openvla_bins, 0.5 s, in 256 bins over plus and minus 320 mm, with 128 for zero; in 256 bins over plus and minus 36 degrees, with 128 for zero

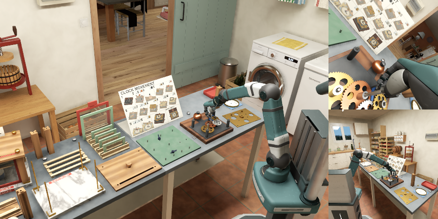R 292 40 2034, 6 81 59, -62 -43 66, 3, tips 16 37 124, 21 52 125, 4 57 125. Base. Camera 1186, 3 -85 -53

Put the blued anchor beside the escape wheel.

128 128 128 128 128 128 33 128 123 129 128 131 128 128 133 129 128 128 128
